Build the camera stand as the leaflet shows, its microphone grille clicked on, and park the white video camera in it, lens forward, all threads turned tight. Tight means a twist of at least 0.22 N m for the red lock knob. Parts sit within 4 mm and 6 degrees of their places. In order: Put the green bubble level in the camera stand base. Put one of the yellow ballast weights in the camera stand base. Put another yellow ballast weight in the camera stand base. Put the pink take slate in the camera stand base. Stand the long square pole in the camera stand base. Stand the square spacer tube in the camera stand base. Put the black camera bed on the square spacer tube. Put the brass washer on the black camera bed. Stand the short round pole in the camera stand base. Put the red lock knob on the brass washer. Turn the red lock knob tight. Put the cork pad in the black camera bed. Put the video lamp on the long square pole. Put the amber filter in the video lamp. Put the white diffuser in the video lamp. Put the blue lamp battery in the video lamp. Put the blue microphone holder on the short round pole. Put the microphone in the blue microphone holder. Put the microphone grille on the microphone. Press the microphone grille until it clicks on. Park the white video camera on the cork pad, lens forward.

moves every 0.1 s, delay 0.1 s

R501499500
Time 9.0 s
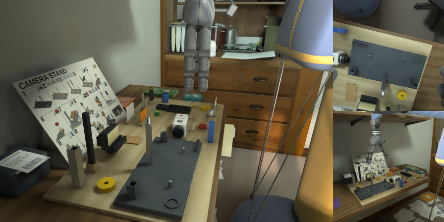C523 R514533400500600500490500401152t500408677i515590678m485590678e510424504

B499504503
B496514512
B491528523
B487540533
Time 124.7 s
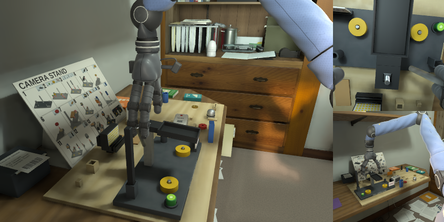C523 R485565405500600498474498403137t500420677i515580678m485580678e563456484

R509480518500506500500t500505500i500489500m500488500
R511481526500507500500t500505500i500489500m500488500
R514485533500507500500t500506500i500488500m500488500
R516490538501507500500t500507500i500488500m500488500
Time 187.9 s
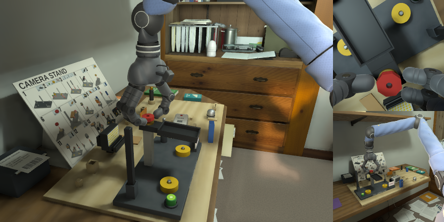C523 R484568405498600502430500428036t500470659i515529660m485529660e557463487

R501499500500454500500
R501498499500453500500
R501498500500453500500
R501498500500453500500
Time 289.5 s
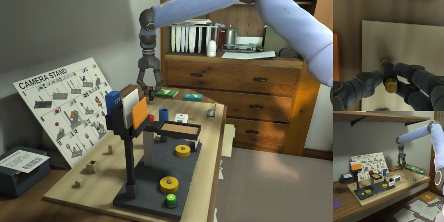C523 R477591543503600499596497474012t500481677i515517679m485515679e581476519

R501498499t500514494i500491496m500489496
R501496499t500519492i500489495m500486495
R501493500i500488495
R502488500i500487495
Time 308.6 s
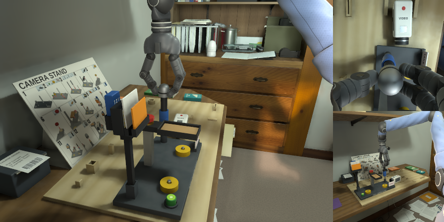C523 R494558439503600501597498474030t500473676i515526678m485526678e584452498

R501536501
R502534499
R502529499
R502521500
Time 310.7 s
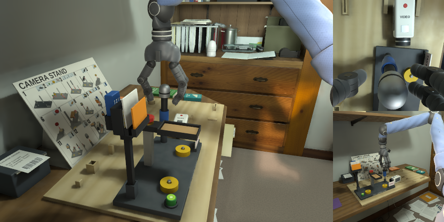C523 R495559439502600500597498474066t500455676i515543678m485543678e584454500

R502468503
R505487508500499500500
R510503516500497500500
R515512523500496500500
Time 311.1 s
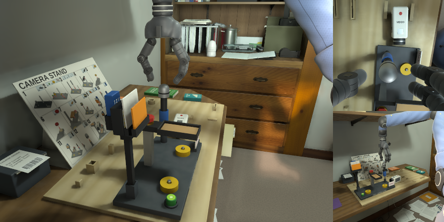C523 R495545441502600500597498475066t500455676i515544678m485543678e590448496

R519525526500497500500
R520535527500498500500e511522530
R519543524500498500500e507525530
R517546521501498500500
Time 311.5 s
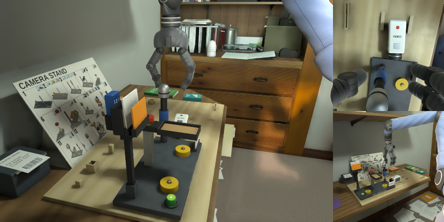C523 R502556452502600499598498479066t500455676i515544678m485543678e596454507

R516547518
R515546516501499501500
R512538513500499501500
R509528509500499500500
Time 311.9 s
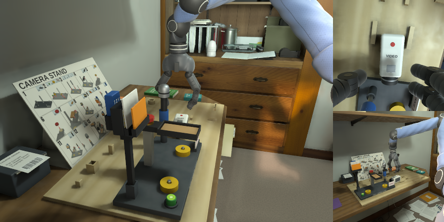C523 R508577460502600500598498482066t500455676i515544678m485543678e597466519

R505514504
R502504501
hold
hold
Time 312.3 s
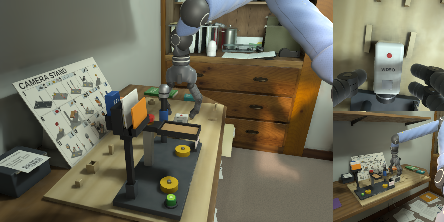C523 R510586463502600500598498483066t500455676i515544678m485543678e597470522

R501505499
R501513499
R501516499
R500513500
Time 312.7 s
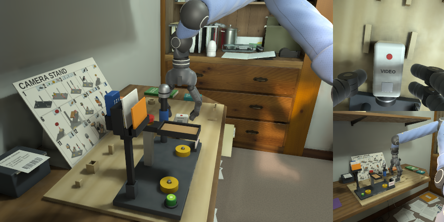C523 R511589463502600500598498483066t500455676i515544678m485543678e596472523

R501510500
R502508499
R501505499
R501503500
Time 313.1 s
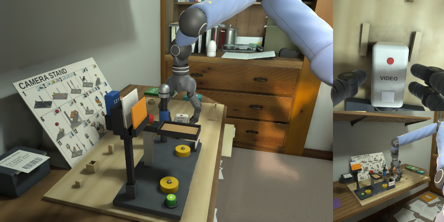C523 R510594463502600500598498483066t500455676i515544678m485543678e594474524

hold
hold
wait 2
R501499499t500504500i500496500m500496500
Rt500505500i500495500
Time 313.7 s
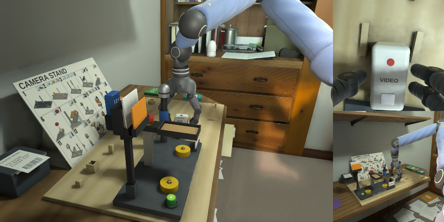C523 R510595463502600500598498483066t500455676i515544678m485543678e593475524

Rt500505500i500495500m500495500
Rt500505500i500495500m500495500
Rt500505500i500495500
Rt500505500i500495500m500496500
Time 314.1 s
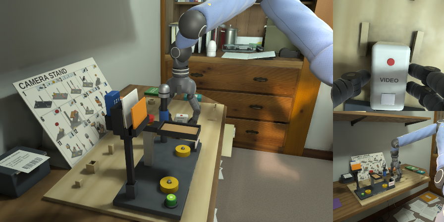C523 R510596463502600500598498483054t500461676i515538678m485538678e593475524

Rt500505500i500495500m500496500
Rt500500501i500501500m500496500
Rt500505499i500496499
Rt500518495i500486497m500488497
Rt500530489i500477493m500479494
Rt500532488i500475493m500476493
R501496499t500532488i500474492m500475493
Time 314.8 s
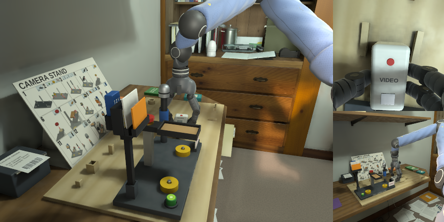C523 R510596463502600500598498483046t500466676i515534678m485534678e593475524

R501493499
R501488500
R502484499
R507477496500497501500
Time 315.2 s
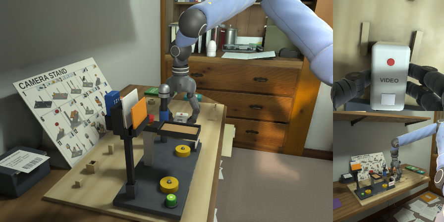C523 R510594463502600500598498483045t500466676i515534678m485534678e594474524

R512472493500492501500
R517463488500488500500
R519456484500485499500e520476488
R518453480500482500500e520474485
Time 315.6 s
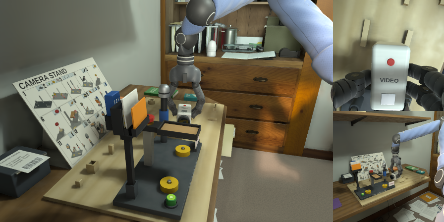C523 R515582460501600500600499493045t500466676i515534678m485534678e600468522

R516454476500480500500e517475483
R512458472499479499500e509477481
R507461467499478499500e503477478
R500466461499476499500
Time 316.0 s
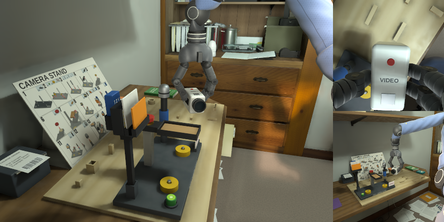C523 R521563450501600501597499522045t500466676i515534678m485534678e608456514

R495472456500475500500e479489480
R490479454500474500500e467498484
R485486453499473499500e467494477
R483493452499473499500e467491472
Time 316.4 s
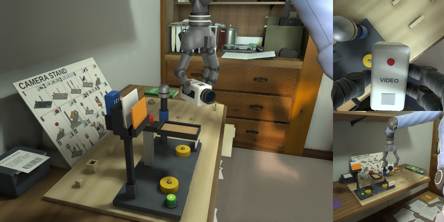C523 R519551431501600502582498557045t500466676i515534678m485534678e601449503

R482497451499473500500e459501477
R482503452499473500500e458504478
R482508455499473500500e458506478
R486509463499478500500e462511486
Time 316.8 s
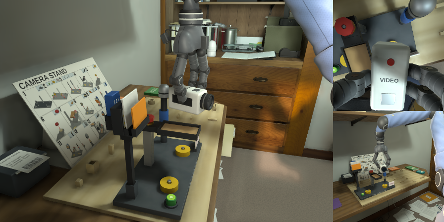C523 R511551411501600503553497585045t500466676i515534678m485534678e585446490

R491508474498484501500
R496504486498491501500
hold
R502498499
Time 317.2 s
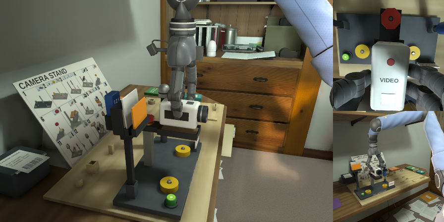C523 R506555398501600502529498596045t500466676i515534678m485534678e574448483

hold
hold
R501499500
R501501500501500500500
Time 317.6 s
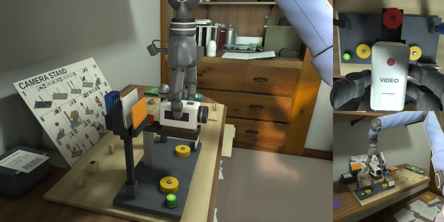C523 R506555398500600502529498596045t500466676i515534678m485534678e574448484

R501502500
R501502499
R502501500
R502501500
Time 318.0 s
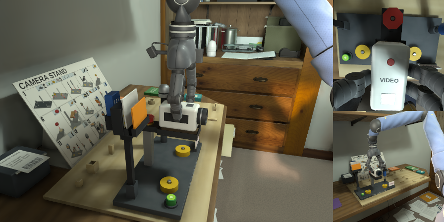C523 R506556398501600503529497596045t500466676i515534678m485534678e573448483

R502501500
R501502499
R501503499
R501503500
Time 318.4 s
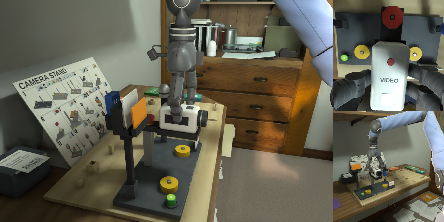C523 R506558398501600503529497596045t500466676i515534678m485534678e573449483

R502500500500500500500
R502498501
hold
hold
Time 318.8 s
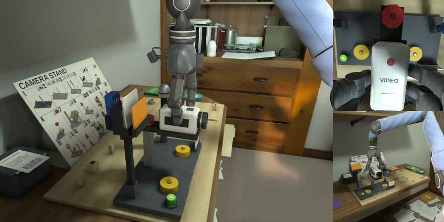C523 R506559398501600503529497596045t500466676i515534678m485534678e572449483

hold
Rt500516495i500487497m500487497
Rt500499500i500499500m500499500
Rt500499500i500501500m500501500
Rt500498500i500503500m500503500
Rt500498500i500504500m500504500
R501496499t500492500i500508500m500508500
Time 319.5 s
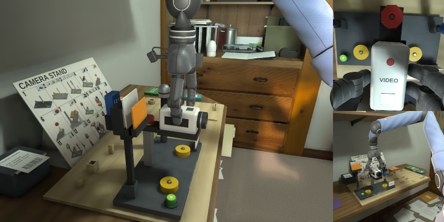C523 R506559399501600503529497596051t500463676i515536678m485536678e572449484

R501491499t500485500i500513500m500513500
R502486500t500487500
R502481500
R501479500500502500500t500498500i500503500m500503500
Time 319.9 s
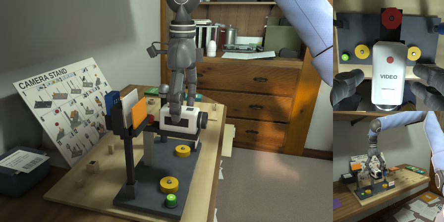C523 R506555399501600503529497596076t500449676i515548678m485548678e574448483

R497483500500507500500
R493487502500514500500
R488489502500521500500
R485488501500526500500
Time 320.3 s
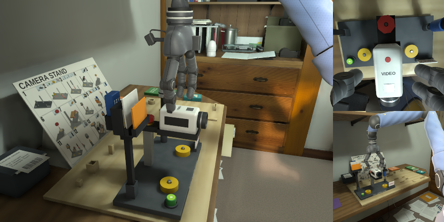C523 R504548399501600502544498590079t500448676i515550678m485550678e576446482

R484489499500527500500
R484491497500528501500
R485494495500527501500
R486496494500527501500e484507495
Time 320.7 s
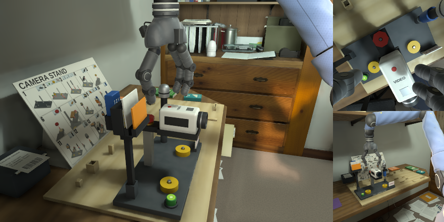C523 R496545398502600501577498564079t500448676i515550678m485550678e573446479

R487498494500527501500e483508496
R488500494500527501500e485508496
R490501493500528501500e486508496
R492502493500527501500e486509497
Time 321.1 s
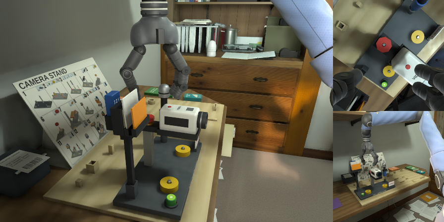C523 R490545396501600501596499527079t500448676i515550678m485550678e567448476

R494503493500527501500
R494503492500527501500
R496503492500523500500e491503495
R497503491500519500500e494500492
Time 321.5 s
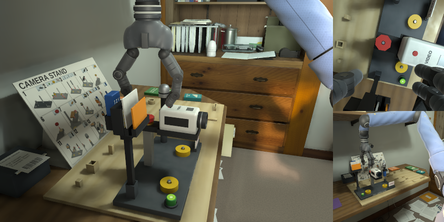C523 R486547392500600501599500487079t500448676i515550678m485550678e562451474

R496504483500511501500
R495506474
R496504473
R498500478
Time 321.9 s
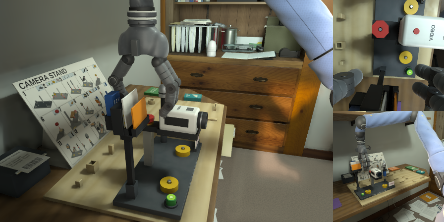C523 R484549384500600501596500473079t500448676i515550678m485550678e558450468

R500498486
R501498492
R505498495
R508498496
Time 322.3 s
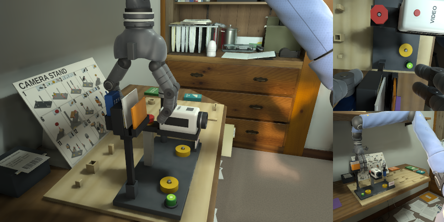C523 R483549379500600501596500473079t500448676i515550678m485550678e556449462

R508498497
R507498498
hold
hold
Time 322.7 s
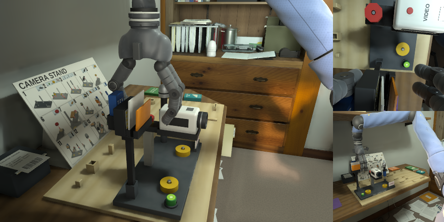C523 R486549378500600501596501473079t500448676i515550678m485550678e557449463

R500499500
R498498501
R497498501
R498498502
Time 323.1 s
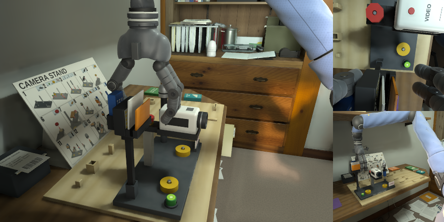C523 R485549378500600501596500473079t500448676i515550678m485550678e557449463

R498499505
R499498509
R503495518e507500512
R507492527e514497517
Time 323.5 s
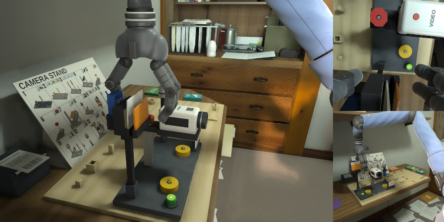C523 R484549381500600501596500473079t500448676i515550678m485550678e557450464

R512488529
R514487525
R509491514
hold
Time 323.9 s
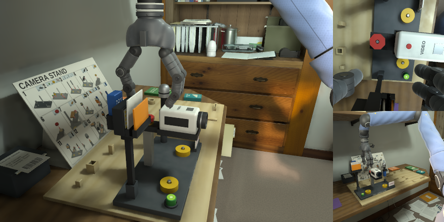C523 R488545393500600500596500473079t500448676i515550678m485550678e564448473

hold
hold
hold
R503497500
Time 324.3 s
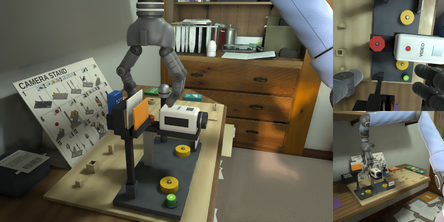C523 R488545393500600501596500473079t500448676i515550678m485550678e565448473

hold
hold
hold
R515492517
R528486535
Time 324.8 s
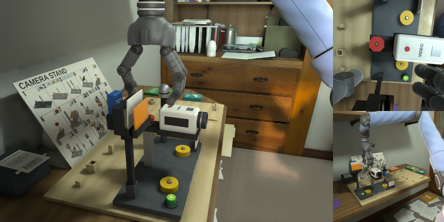C523 R488545393500600501596500473079t500448676i515550678m485550678e565448473

R536484543
R537488541
R537490538
R538491537
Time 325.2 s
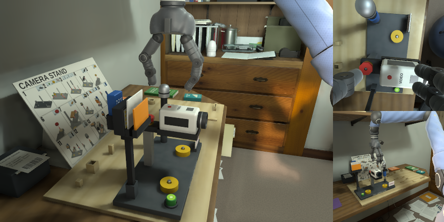C523 R502539410499600500596501473079t500448676i515550678m485550678e579450491

R540491537
R540491537e542502526
R539491537e558488513
R539490536e569479503
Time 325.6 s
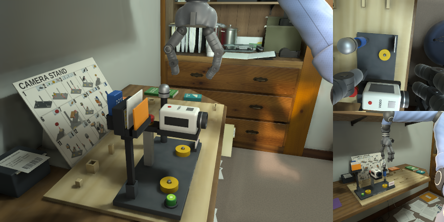C523 R518536426499600500596501473079t500448676i515550678m485550678e595454506

R539491536501500499500e564486505
R539493537e560493507
R531497532e551495502
R524498524e537498501
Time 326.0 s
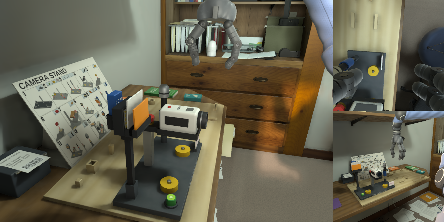C523 R534533442500600500596500473079t500448676i515550678m485550678e624448509

R514498512
R505499503
hold
hold
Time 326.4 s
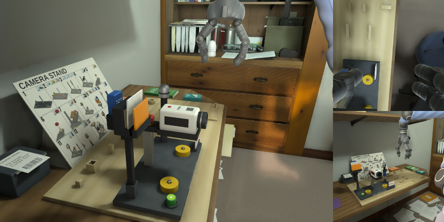C523 R541533449500600500596500473079t500448676i515550678m485550678e635448510

hold
hold
R501499499
R500499499
hold
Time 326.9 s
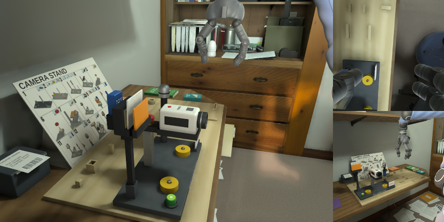C523 R541533449500600500596500473079t500448676i515550678m485550678e635447509

R501499499
hold
R501499499
hold
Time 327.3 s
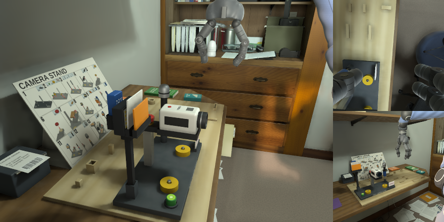C523 R541533449500600500596500473079t500448676i515550678m485550678e635447509

hold
hold
hold
hold
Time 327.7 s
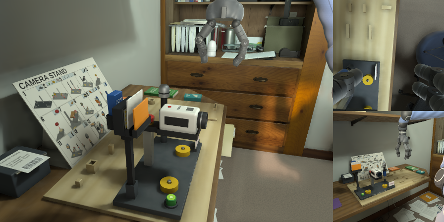C523 R540533449500600500596500473079t500448676i515550678m485550678e634447509

done
